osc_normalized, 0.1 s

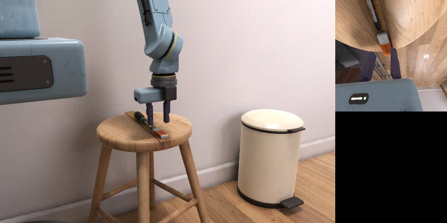R 415 144 498, 0 1 -100, 100 1 0, 35. Base. Camera 120 -505 722, 41 87 -28, 90 -43 -1

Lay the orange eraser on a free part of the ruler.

[0.000, 0.004, 0.115, 0.000, 0.000, 0.000, -0.73, 0.000, 0.000, 0.000]
